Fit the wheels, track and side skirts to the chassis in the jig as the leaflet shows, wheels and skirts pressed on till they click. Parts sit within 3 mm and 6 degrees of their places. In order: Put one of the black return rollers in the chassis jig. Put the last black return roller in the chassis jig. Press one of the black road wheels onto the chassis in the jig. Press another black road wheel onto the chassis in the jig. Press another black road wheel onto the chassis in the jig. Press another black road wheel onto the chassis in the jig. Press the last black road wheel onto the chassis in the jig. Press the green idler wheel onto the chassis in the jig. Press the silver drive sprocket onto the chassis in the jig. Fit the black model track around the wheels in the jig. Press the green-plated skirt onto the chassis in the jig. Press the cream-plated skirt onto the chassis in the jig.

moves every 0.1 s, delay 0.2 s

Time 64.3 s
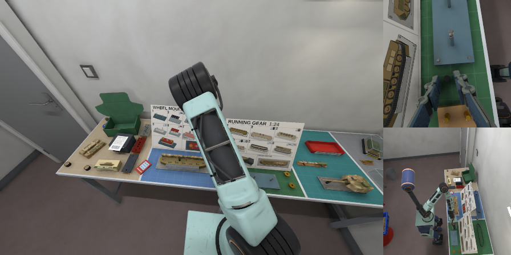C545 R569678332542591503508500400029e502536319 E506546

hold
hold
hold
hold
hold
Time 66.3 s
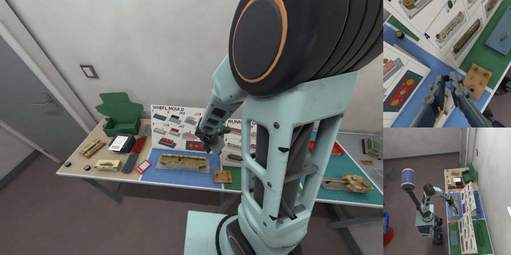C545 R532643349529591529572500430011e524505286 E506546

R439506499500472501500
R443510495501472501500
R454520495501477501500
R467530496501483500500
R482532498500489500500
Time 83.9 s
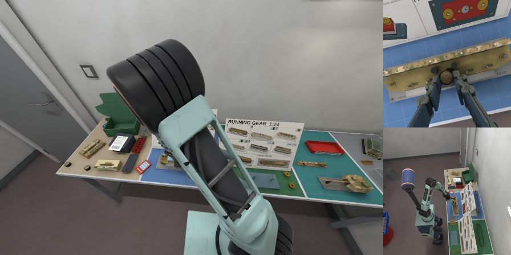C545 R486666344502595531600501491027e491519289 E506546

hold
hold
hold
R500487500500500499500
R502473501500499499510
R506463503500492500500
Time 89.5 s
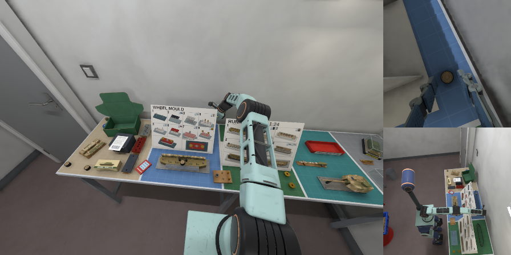C545 R531673430457590511525500597045e557573342 E506546

hold
R500500500
R500500500500500500460
R500500500500500500460
R500500500500500500460
R500500500500500500462
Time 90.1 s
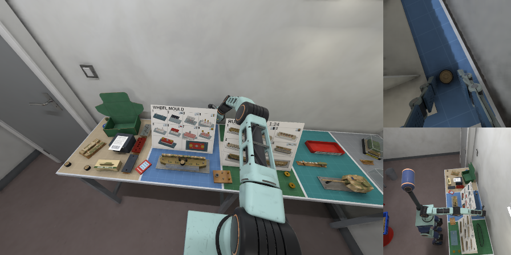C545 R531677430457590511525500597045e557577343 E506546

hold
hold
hold
hold
hold
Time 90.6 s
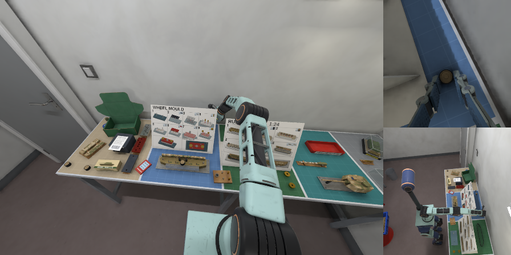C545 R531677430457590511525500597028e557577343 E506546

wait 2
R500487500
R501473500
R505463499
R509460498
R514453498
R518447497
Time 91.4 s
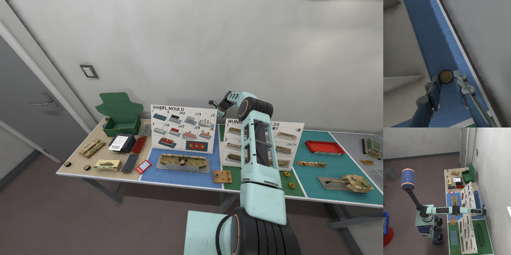C545 R532667429458590511525499597027e557569341 E506546

R519442496
R516442495
R512440496
R509440496
R506440492
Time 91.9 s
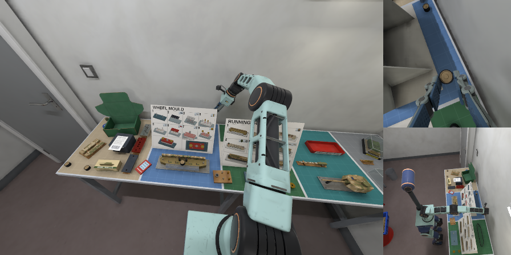C545 R540637427458590512525499597027e561553335 E506546

R505442487e496473486
R505454475499505500500
R504466463499511499500
R504479452499515498500
R502490445498517498500
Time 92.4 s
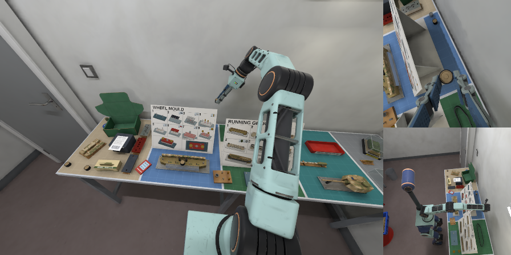C545 R544607420458590513528500596027e560536325 E506546

R503500441497518498500
R505505439497519498500
R508510439497519498500
R512516441497518499500
R518523446499514500500
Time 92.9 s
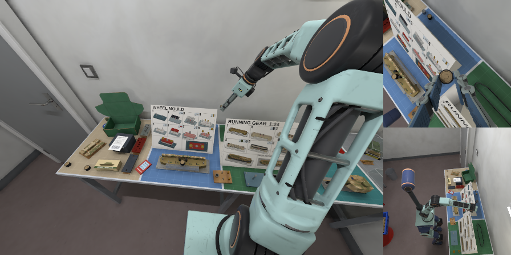C545 R546602391468591524558499581027e553508294 E506546

R523529451500510501500
R526534458501507502500
R528537464501506502500
R526533471501505501500
R520525479501504501500
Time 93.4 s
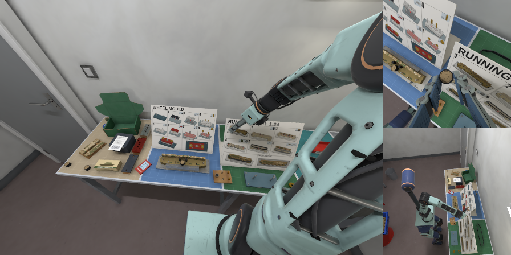C545 R557616363473591532576499565027e549501275 E506546

R511514488
R504505496
hold
hold
hold
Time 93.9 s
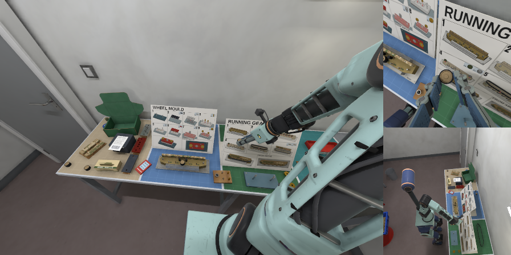C545 R566627353474590535580500560027e553502276 E506546

B499503500
B498507500
B497511500
B495515500
B493519500
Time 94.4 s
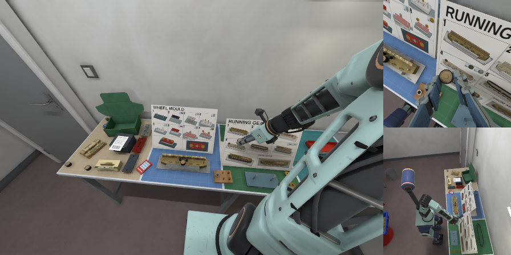C545 R566627353474590535580500560027e553502276 E506546

B492523500
B492526500
B491529500
B490531500
B489534500
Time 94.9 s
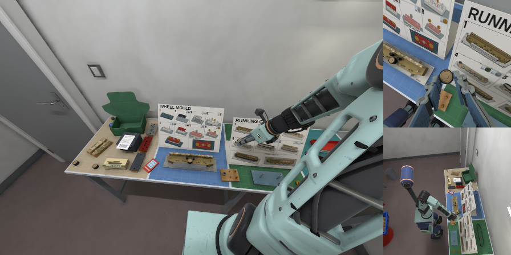C545 R566627353474590535580500560027e553502276 E506546

B488535500
B488537500
B488537500
B488537500
B488537499
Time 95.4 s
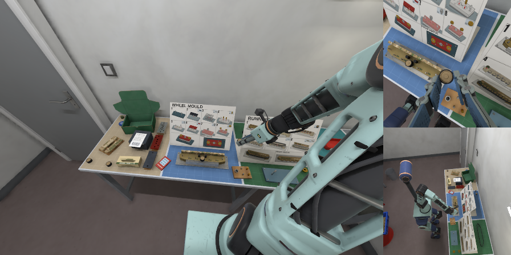C545 R566627353474590535580500560027e553502276 E506546

B488536499
B489535500
B490532500
B490530500
B491527500
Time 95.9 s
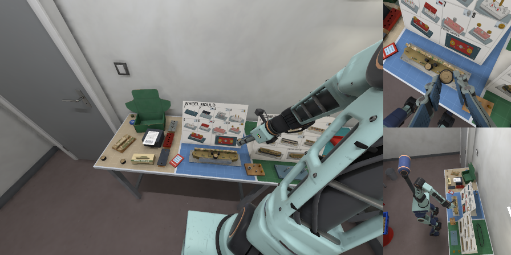C545 R566627353474590535580500560027e553502276 E506546

B492524500
B493521500
B494517500
B496513500
B498508500
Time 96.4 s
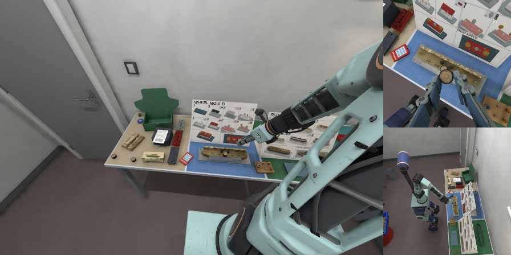C545 R566627353474590535580500560027e553502276 E506546

B499504500
hold
hold
hold
hold
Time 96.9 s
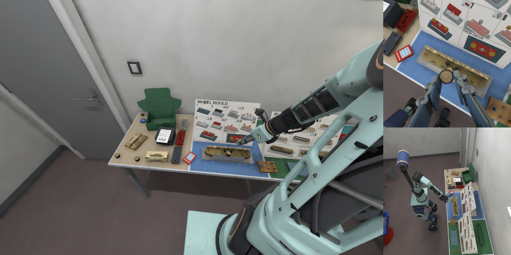C545 R566627353474590535580500560027e553502276 E506546

R503510504
R506522508
R509535511
R510543511
R507546509
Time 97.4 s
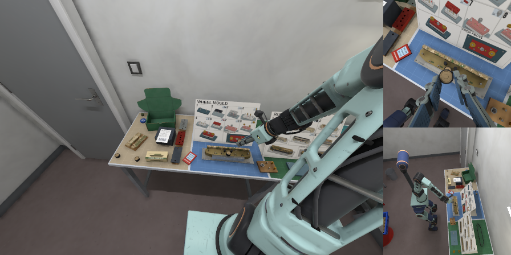C545 R567632355473590535580500560027e557504280 E506546

R504543506
R502533503
R501523500
R500512499
hold
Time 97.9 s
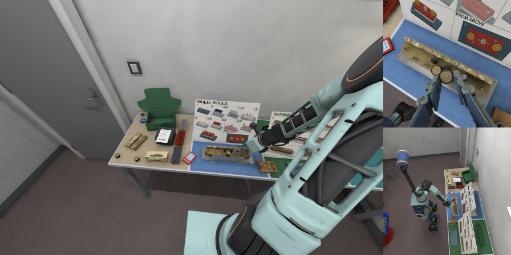C545 R571654359473590535580500560027e573516294 E506546

hold
hold
R501508501
R502516502
R502515501
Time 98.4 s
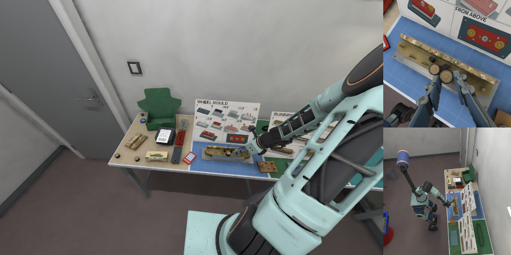C545 R571658359474590535580500560027e576518295 E506546

R501508500
R500505500
R500505500
R500504500
R500505500
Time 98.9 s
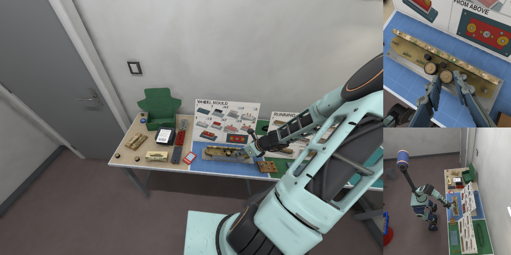C545 R571664359474590535580500560027e581522298 E506546

hold
R500501500
hold
hold
R500503500
R500506500
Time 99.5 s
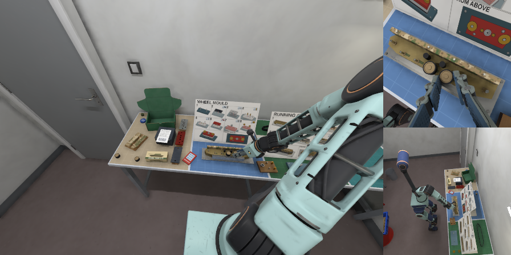C545 R571665359474590535580500560027e583523298 E506546

R500508500
R500507500
R500508500
R500509500
hold
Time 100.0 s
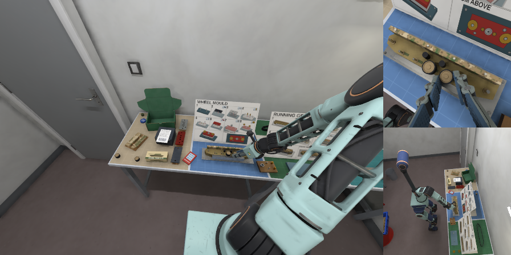C545 R571667360473589536580500560027e586525298 E506546

hold
R500504501
R500500501
R500499500
hold
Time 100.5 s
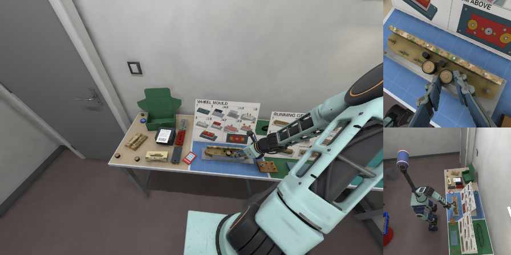C545 R571667359473589536580500560027e586525298 E506546

hold
R500499500500500500510
R500499500500500500507
hold
hold
hold
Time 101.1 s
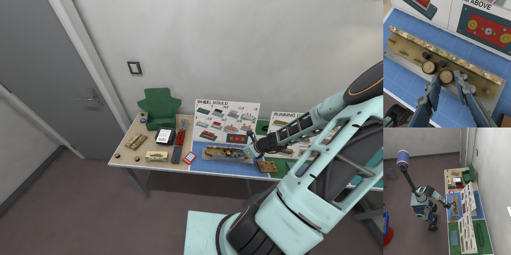C545 R571667359474590535580500560034e585525298 E506546

hold
R500487500500501500510
R498474501
R489466504499501500500
R477466508
R461476514499497499500
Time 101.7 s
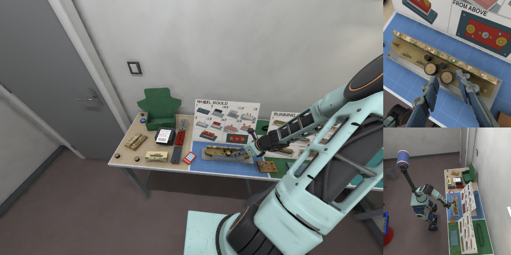C545 R571661359474590536580499559044e580520296 E506546

R448487518499492499500e467493510
R442494519499489500500e471498514
R442495517500489500500e475499513
R442494511500489500500e476499510
R441495506500489500500e476499507
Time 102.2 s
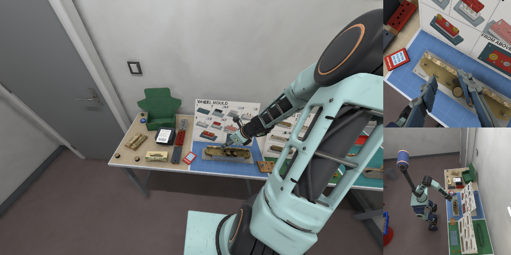C545 R548649367472591531575500567045e560513298 E506546

R441496501500489500500e477499505
R440496496500489501500e478498503
R440496491501489501500e478498502
R441498488501489500500e478499502
R441499487500490500500e477501503
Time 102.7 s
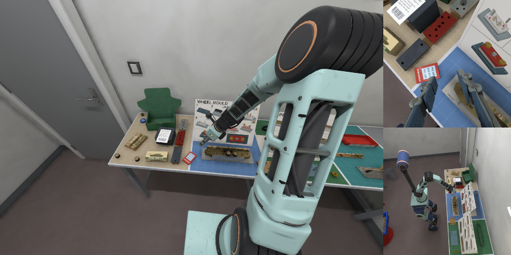C545 R516647369466591525559500581045e547512302 E506546

R441500488500490500500e475503504
R440501489500491501500e473504505
R441502490500491501500e471506506
R440502491500491500500e470508506
R441503492500492500500e468509506
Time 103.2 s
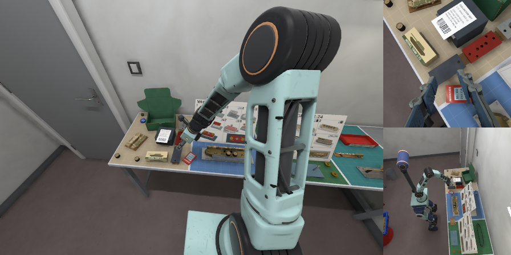C545 R483647362462591518543500590045e532513304 E506546

R441504494500493501500e466511505
R441505495500494501500e465514505
R441506497501495500500
R440507498501495500500
R440510499500495501500
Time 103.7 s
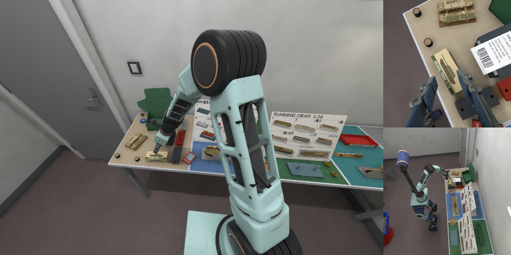C545 R449649358460591512529500596045e513518306 E506546

R445515500501496501500
R457527500501499501500
R471536500501503501500
R486535501501504501500
R496527501501503501500
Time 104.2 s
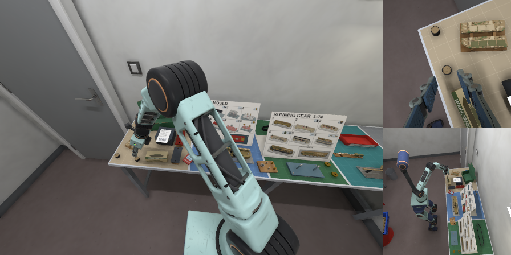C545 R419657357459591509522500598045e492531309 E506546

R500515500
R501504501500501501500
hold
hold
R499509501
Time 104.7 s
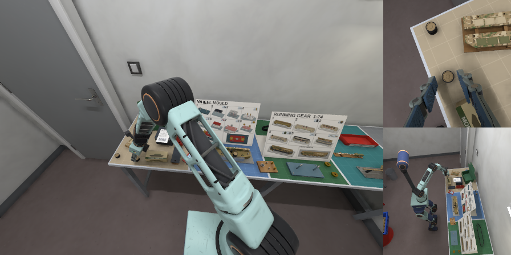C545 R415669357459590511526500597045e488540313 E506546

R498517501
R499520501
R500516501
R500509500
hold
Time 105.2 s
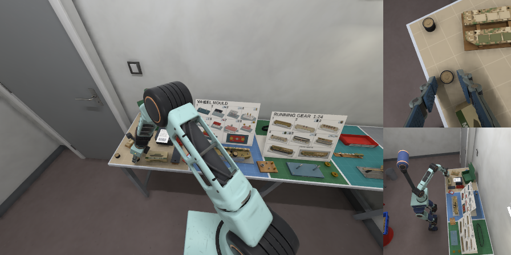C545 R415674358459590511526500597045e487544315 E506546

hold
R500500500500500500460
R500500500500500500460
R500500499500500500460
R500500500500500500463
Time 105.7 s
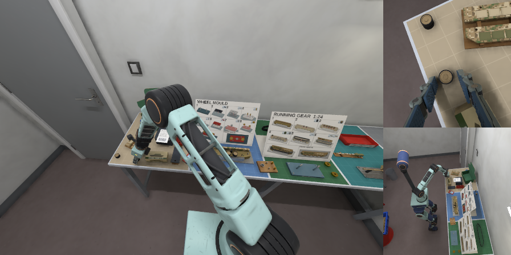C545 R414677358458590511526500597042e487546316 E506546

R500500500
hold
hold
hold
R500488500
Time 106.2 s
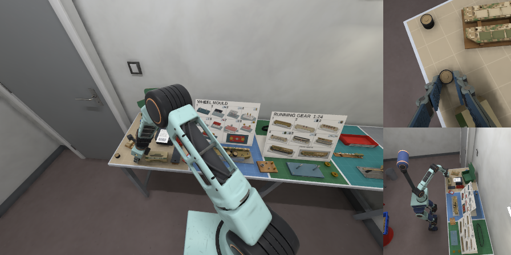C545 R415677358458590511526500597027e487546316 E506546

R500473500
R501458500500497500500e504472480
R504450500500495499500e508469479
R520455500e519467484
R539466500e529468490
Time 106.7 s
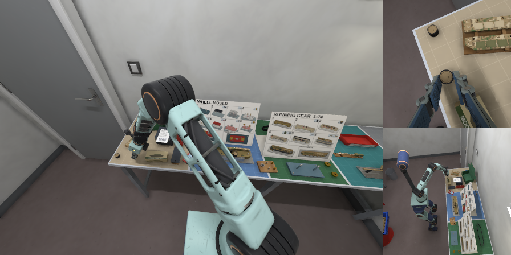C545 R415660358458590510522499597027e490535309 E506546

R551479500499501500500
R558489500499503499500
R560495501499503499500
R560495502499504499500
R560495504499505500500
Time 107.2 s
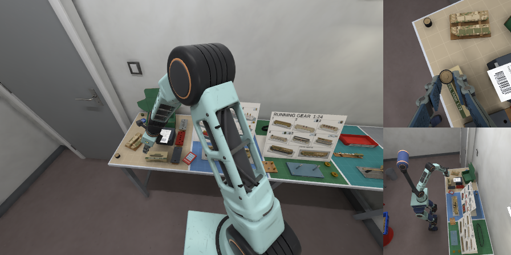C545 R439650358459591511525499597027e505522307 E506546

R559496506499506500500
R559497508499507499500e529490494
R559497509499508499500e526491492
R559497510500508499500e527493494
R559498511500508500500e527495495
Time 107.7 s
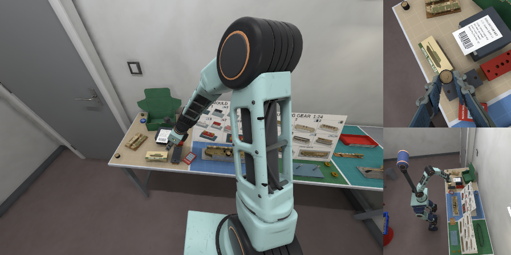C545 R472647361461591515536500593027e525515306 E506546

R558500511499509500500
R559500511499510500500
R559501510500510499500
R559502509500510499500
R559502509500510500500
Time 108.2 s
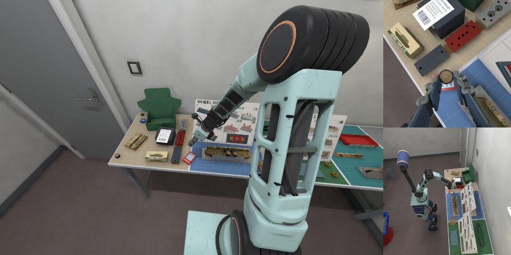C545 R505646367464591521551500586027e541512303 E506546

R560503508500510500500
R560504503500510500500
R559504498500511499500
R559504493501511499500e520501493
R558505488501510500500e521501492
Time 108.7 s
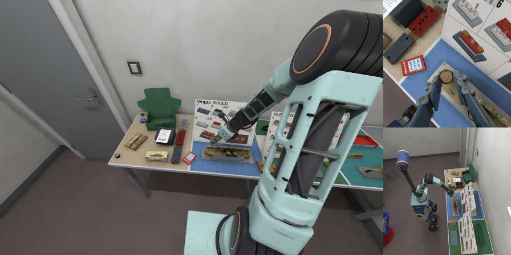C545 R538648370468591528567500575027e554513301 E506546

R557506484500510500500
R555507481500510500500
R554509480500510500500
R549511481500509500500
R531516488500502500500
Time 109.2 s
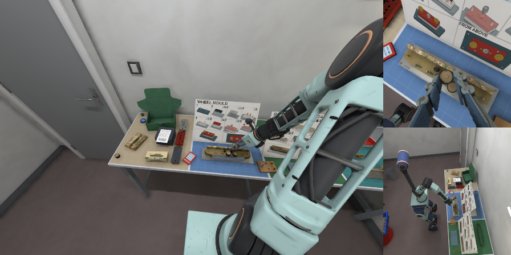C545 R570651363474590534580500560027e567514297 E506546

R514520495501496500500
R504514499501496499500
R500504500500498499500
hold
hold
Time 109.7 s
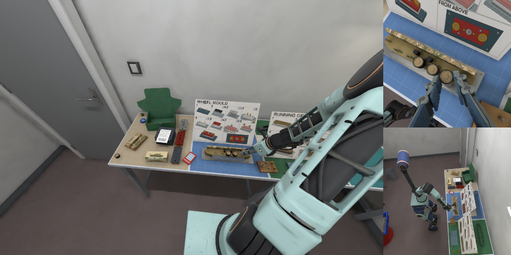C545 R582659358474590535580500560027e579520296 E506546

R501507500
R500512500
R500511501
R500507501
R500506500
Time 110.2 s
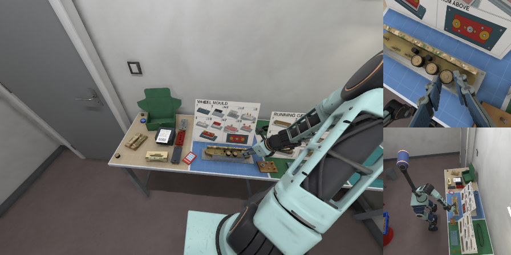C545 R582662358474590535580500560027e580521297 E506546

R500505500
R500505500
R500506500
hold
R500503501
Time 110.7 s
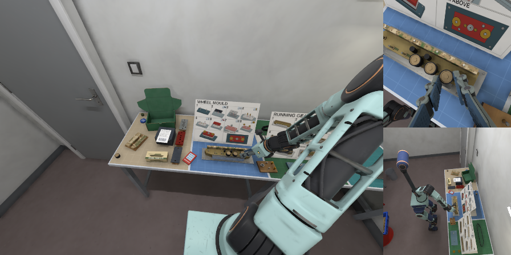C545 R582664359474590535580500560027e583523298 E506546

hold
hold
hold
R500503500
R500507500
R500508500
